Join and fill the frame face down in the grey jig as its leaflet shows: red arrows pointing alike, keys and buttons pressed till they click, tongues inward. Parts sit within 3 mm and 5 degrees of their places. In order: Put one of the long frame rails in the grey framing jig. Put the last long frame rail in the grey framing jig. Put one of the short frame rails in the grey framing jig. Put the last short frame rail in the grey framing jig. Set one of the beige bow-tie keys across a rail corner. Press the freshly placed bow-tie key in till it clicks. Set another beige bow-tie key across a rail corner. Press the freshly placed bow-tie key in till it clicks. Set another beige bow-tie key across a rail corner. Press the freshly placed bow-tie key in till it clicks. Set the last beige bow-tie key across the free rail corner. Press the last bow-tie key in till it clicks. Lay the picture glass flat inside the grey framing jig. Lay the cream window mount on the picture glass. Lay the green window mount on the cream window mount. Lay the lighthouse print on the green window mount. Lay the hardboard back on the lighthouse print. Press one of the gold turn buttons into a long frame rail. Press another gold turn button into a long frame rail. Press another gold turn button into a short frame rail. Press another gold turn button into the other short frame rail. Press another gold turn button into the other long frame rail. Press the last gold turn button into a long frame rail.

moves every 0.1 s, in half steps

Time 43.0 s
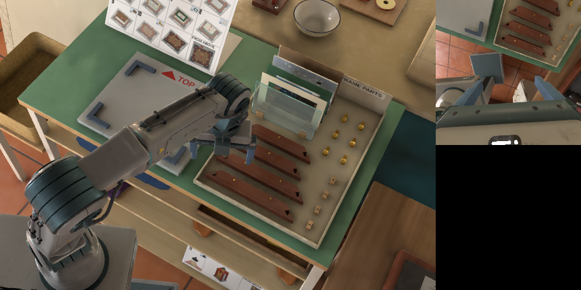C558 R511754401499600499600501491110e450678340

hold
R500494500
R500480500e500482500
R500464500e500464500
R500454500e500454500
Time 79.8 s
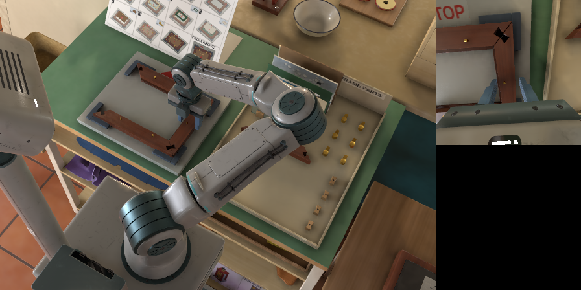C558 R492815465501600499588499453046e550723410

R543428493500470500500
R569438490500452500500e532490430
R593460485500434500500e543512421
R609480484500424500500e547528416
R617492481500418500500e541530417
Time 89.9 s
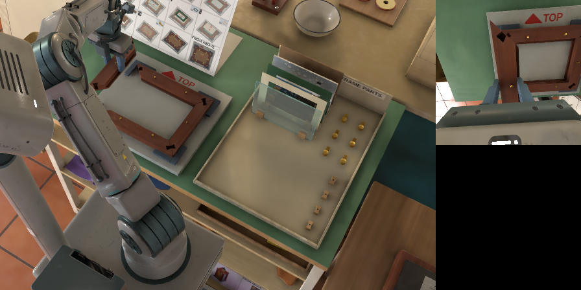C558 R439791495501600500587499452035e429694416

hold
hold
hold
hold
R502506500
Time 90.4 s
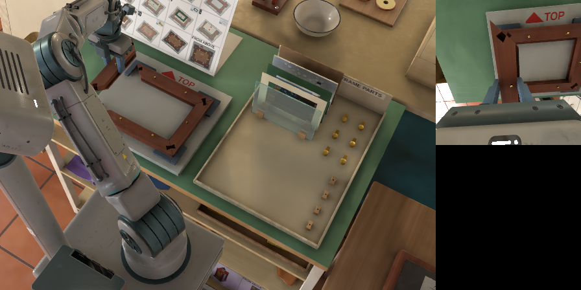C558 R439792495501600500587499451035e428695417

R502514502500502500500
R502536502
R500556502
R500574500
R502580500502500500500e487536526
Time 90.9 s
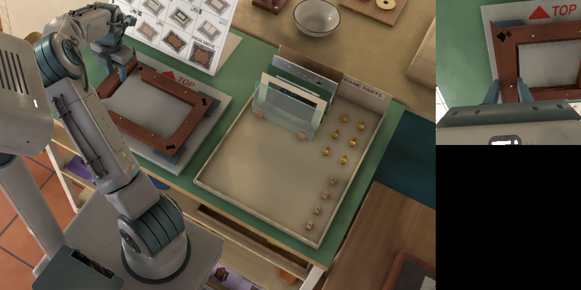C558 R439805496501600499587499450035e427699421

R502568500e486532522
R500548500
R500522500
R500508500
hold
hold
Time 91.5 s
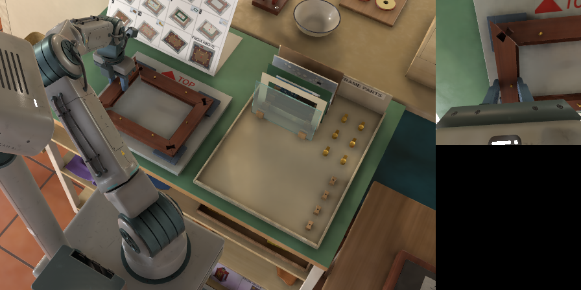C558 R439813496501600500587499450035e425704425

hold
R500504498
R500510498498500500500
R500512500
R502512500
R506508497
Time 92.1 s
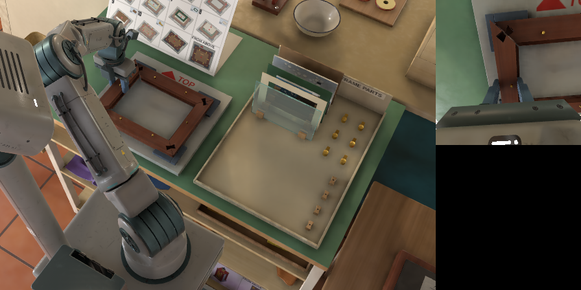C558 R439816496501600499587499450035e425706426

R507506495
R508506497
R504508498
R502510498
R500512498
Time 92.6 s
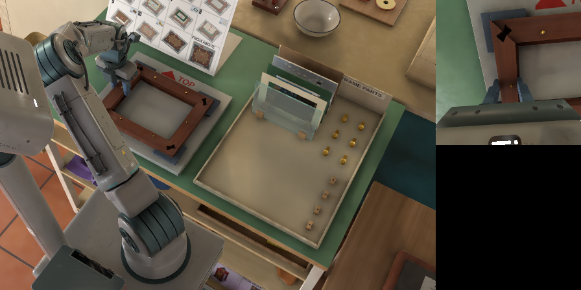C558 R440818495501600499587499450035e426706426

R500512500
R498512500
R496508502
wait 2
R498502500500500500500
hold
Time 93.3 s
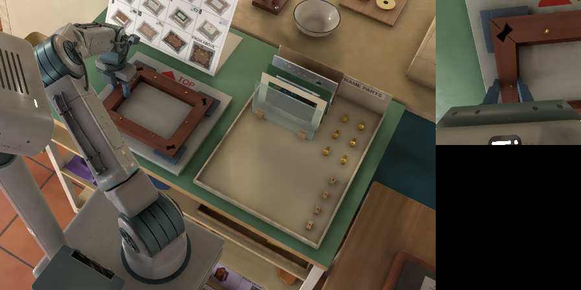C558 R440820496501600499587499450035e425708427

hold
R498502500500500500511
hold
hold
hold
R502496500
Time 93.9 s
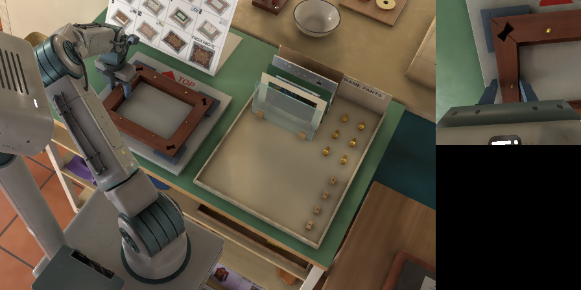C558 R440821496501600499587499450046e425708427

R500490500
R504474498
R509454493
R526442481
R547444467e518450468
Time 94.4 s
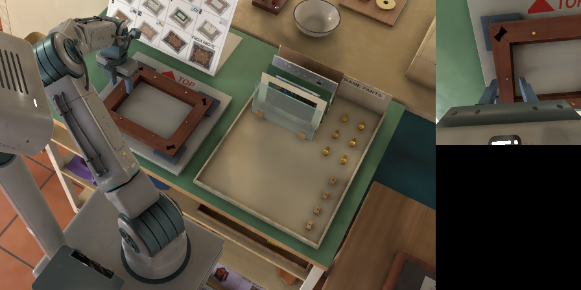C558 R443811493501600500587499450046e427702424

R569460450500502500500e527448469
R587480434500504500500e537450472
R600494424500510500500e544452477
R606498422500518500500e546458483
R606498422500526500500e545462485
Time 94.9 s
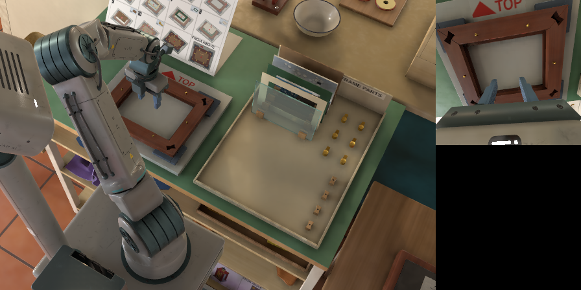C558 R466807475501600500582500443046e436690417

R608500421498534498500
R606500420498538498500
R606500420500540500500
R606500420500542500500
R608500421500542500500e551486502
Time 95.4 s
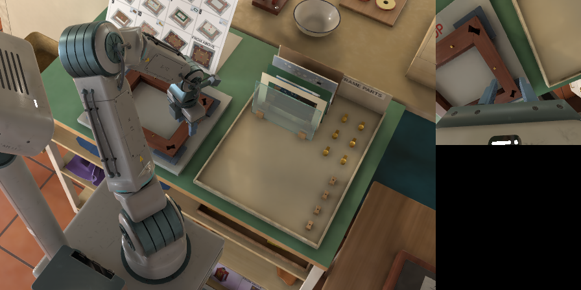C558 R493807454500600500557500418046e450682415

R606500422498540500488e549490507
R606500422498540500500e555492508
R608500419500542498500e559494509
R608500419500542498500e562498513
R606498420500542500500e566502517
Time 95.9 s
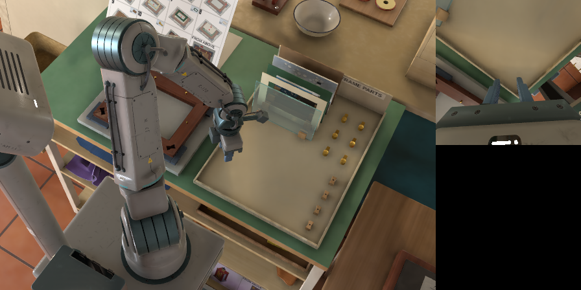C558 R520807434500600500524500403034e465680417

R606500422500542500500
R606500422500540500500
R606500420498540498500
R606500420498542500500
R606500422500542500500e585526519
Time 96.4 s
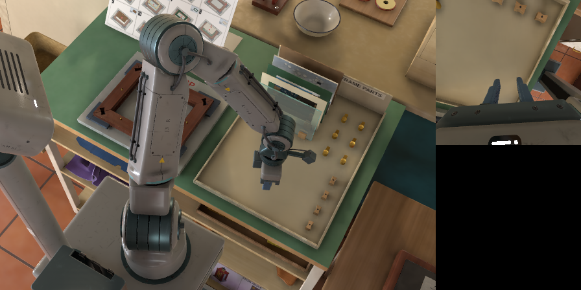C558 R546807413499600500487500401034e485683421

R606500422500540500500e588530516
R604500420500540498500e588534512
R596502425500538498500e587536506
R587504436500534498500
R567514452500526500500
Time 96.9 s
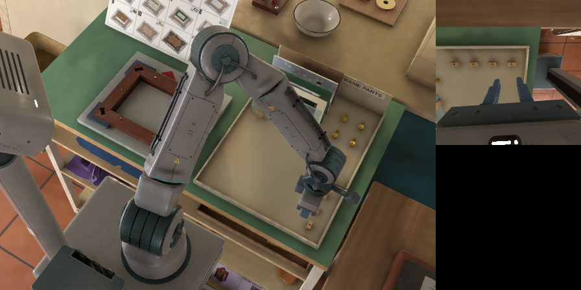C558 R571808394500600500456500410034e507691423

R541532469500516500500
R520538484500508500500
R507530493
R502516500
R498508500500500498500
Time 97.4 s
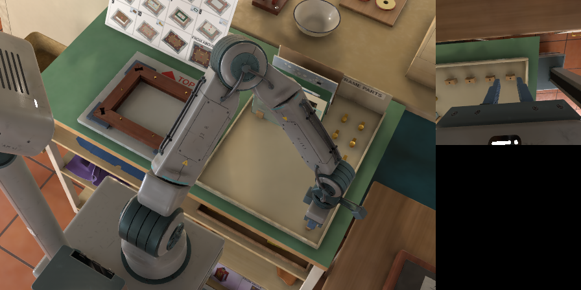C558 R574815391500600500451500413034e517697423

hold
hold
hold
R498498498
R494500499
R492510497
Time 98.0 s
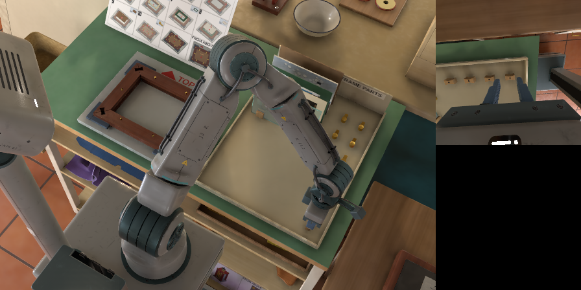C558 R574815391500600500451500413034e517697423

R492524497
R496536496500500502500
R498542498e525526507
R500532500e519522506
R500518500e508510503
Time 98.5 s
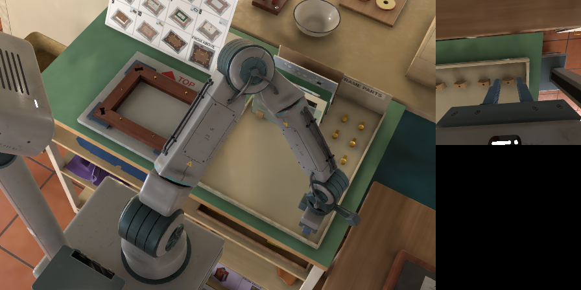C558 R573823391499600500451500413034e521701424

R500504500e504502500
Re502500500
hold
R500500500500500500479
hold
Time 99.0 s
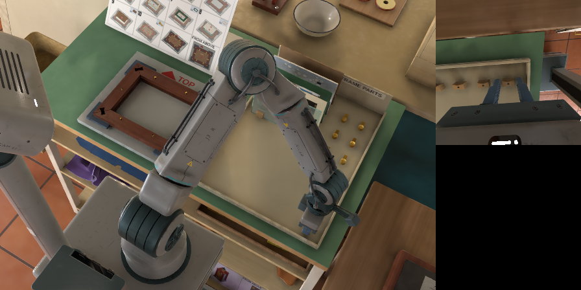C558 R573823391500600500451500413029e522701424

hold
hold
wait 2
R500494500
R498484500
R496464502
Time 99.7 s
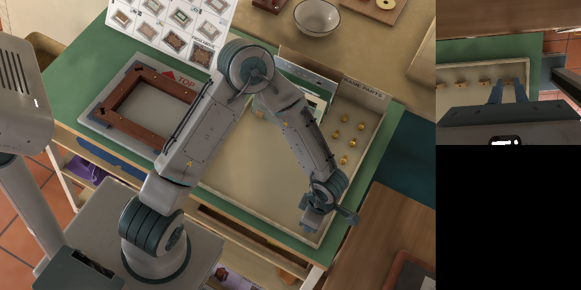C558 R573821391500600500451500413022e521700424

R491444509500498500500
R473432525500494498500e431456498
R453434544500492498500e409450500
R429452564500488496500e396454502
R414472576502486496500e391460500
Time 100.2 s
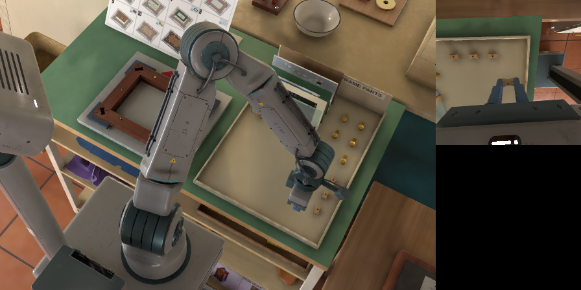C558 R561807401502600500457501410022e502689423

R403488582502484496500
R399496582500482496500
R396500580500482496500
R394500578502482496500e402482485
R394500576502482496500e403486483
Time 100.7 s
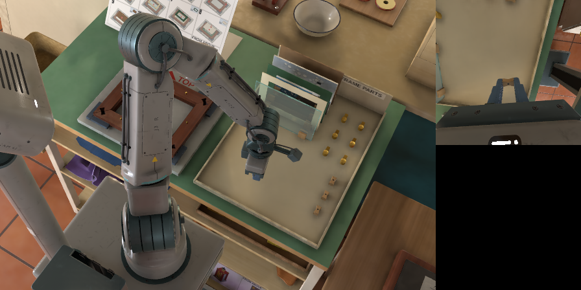C558 R536806422506600501472503404022e475682421

R392500577502482496500e405492479
R392500573502484498500e409496474
R389500571504484498500e410500472
R389500567504482498500
R387500565502482496500
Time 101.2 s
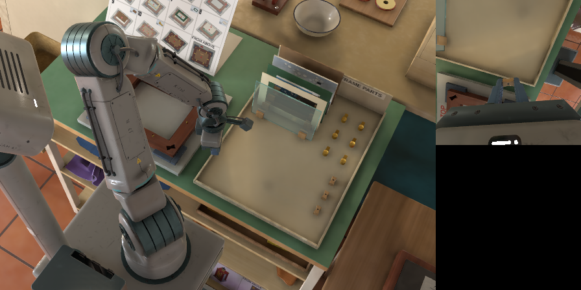C558 R508806440509599504487505401022e451682415

R386500563502482496500
R384500563502482496500e416518467
R384500559504484498500e420522467
R382500558504484498500e422526467
R382500556504482498500e428526466
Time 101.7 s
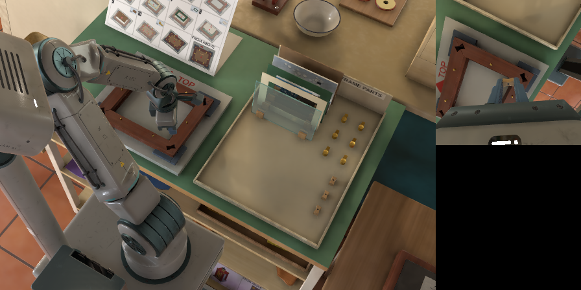C558 R478806456512599507502507400022e429686406

R379500554502482498500
R379500550502482498500
R377500548504482498500
R376500546504484498500e442538468
R380500542504484498500e443542472
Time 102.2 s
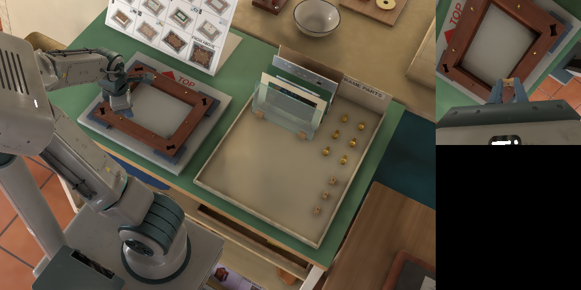C558 R447806469514598511517509402022e413695398

R389504537504484498500e453538477
R407508531502486498500
R436522521502490500500
R461534512
R484534504
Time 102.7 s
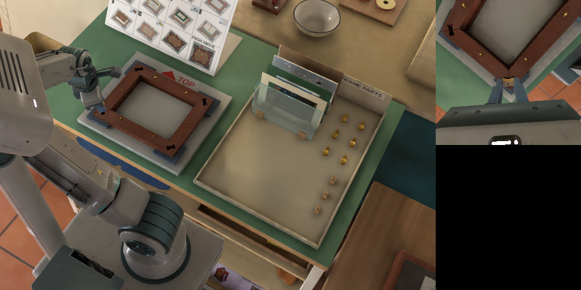C558 R429811475514598514526510404022e404704396

R496526500500500500500
R500512500
hold
hold
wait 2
R502504500
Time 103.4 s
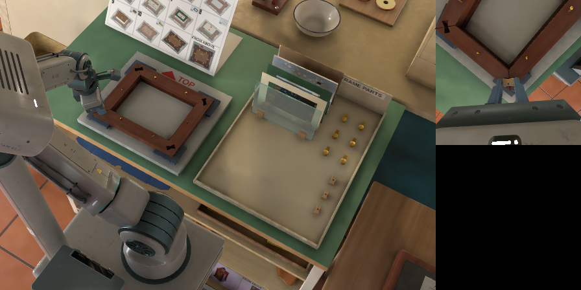C558 R429813476514598514526510404022e403705397

R502508502500498498500
R502512502
R500510500
R502508496496500498500
R503504494492500497500
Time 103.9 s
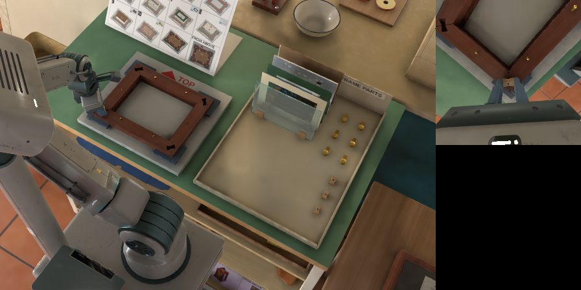C558 R429815476516598513527509404022e402707398

R502504496488500497500
R500504498484500498500
R498502498486500502500
R496502498493500505500
R496504498495500513500
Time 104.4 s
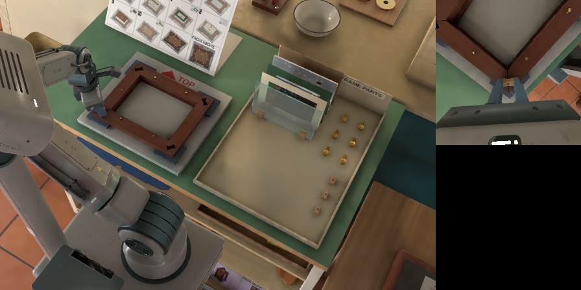C558 R429816475516599503527499404022e403709402

R496504500496500517500
R500504500494500519500
R500502500496500519500
R502502502497500512500
R502504502
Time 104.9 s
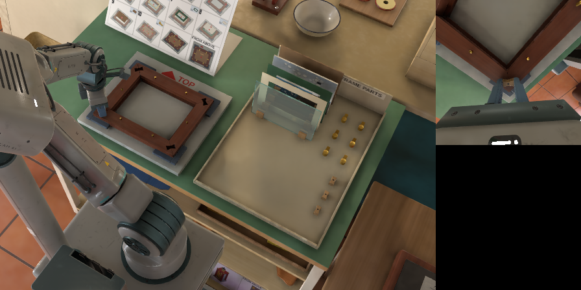C558 R429817475501600500527499404022e410704408

hold
hold
hold
R502500500500500500510
R500500500500500500508
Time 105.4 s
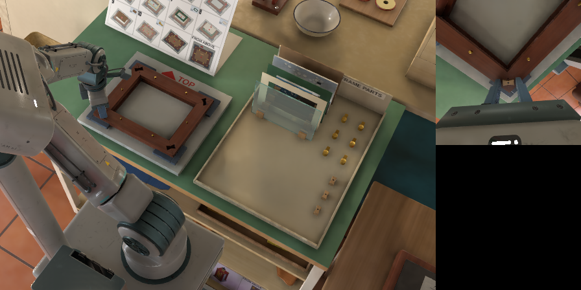C558 R429817475501600500527499404032e410704408

hold
R500500500
R500496500
R500492500e498500496
R500488500500500502500e499496494
R502488500
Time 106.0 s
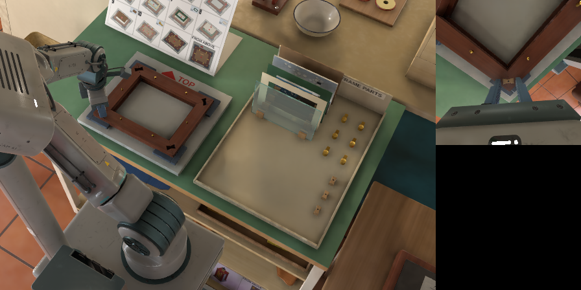C558 R429816475501600500527499404030e410704407

R502488500
R502494500
hold
R500500500500502500470
hold
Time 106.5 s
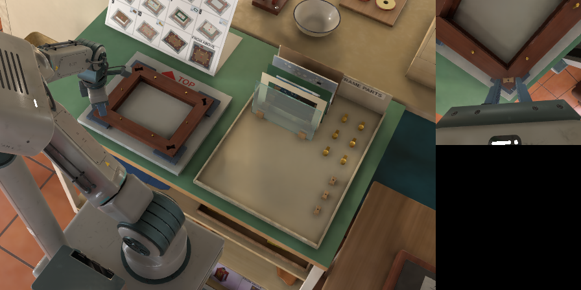C558 R429814475501600500526500404018e411703407

hold
hold
hold
R502506500
R502512500
R500520500
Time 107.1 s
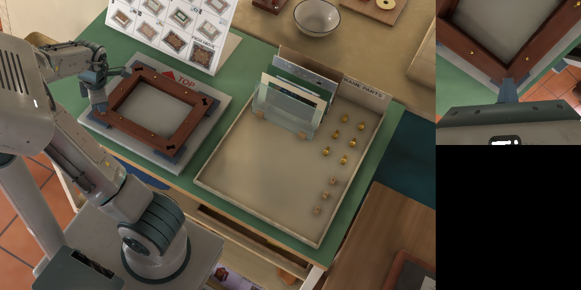C558 R429815475500600500526500403000e410704407

R500524500
R500524500
R500526500
hold
hold
R500520500
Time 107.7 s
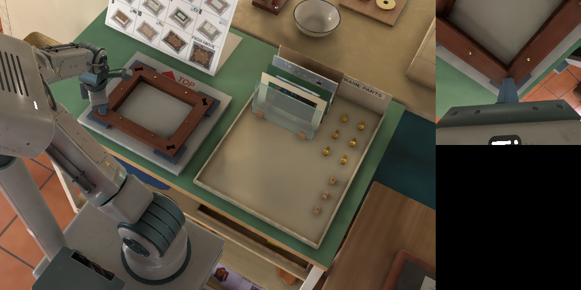C558 R429817475500600500526500403000e410705409

R502510498
R507488495
R519466490
R544452479e520462480
R569460468e530456484
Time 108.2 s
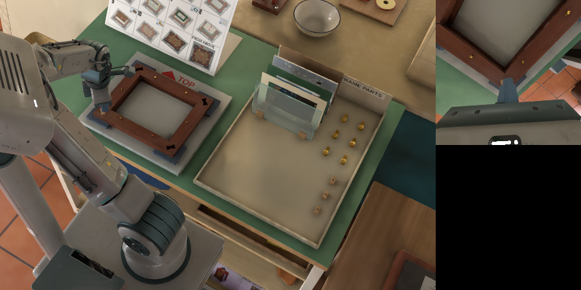C558 R433812473500600500526500403000e413700406

R594478457e540456494
R609492449500502500500e549458505
R618498444500508500500e551464510
R620500444500512500500e554468514
R620500444498516498500
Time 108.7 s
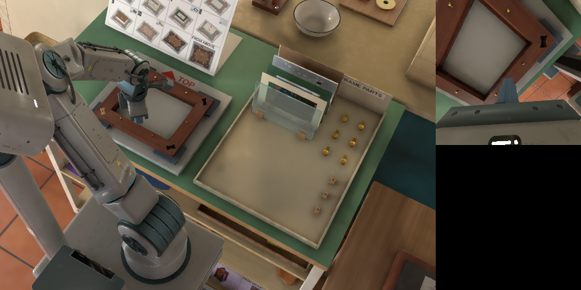C558 R460809460500600500521500402000e425690407

R620500444498518498500
R620500444500520500500
R620500444500522500500e564482529
R620500442500522498500e562490531
R618500444500522498534e566494533
